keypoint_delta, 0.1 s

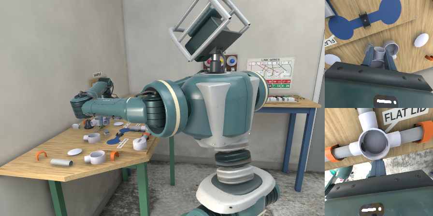R -38 397 1014, 0 100 0, 20 0 98, 0. L -326 337 984, -9 99 -11, -65 -14 -74, 29. Base. Camera 1277, -1 26 96, 100 4 0

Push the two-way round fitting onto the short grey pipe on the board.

R501500500499500500499500500 L543500530529504516483496478 B500500500
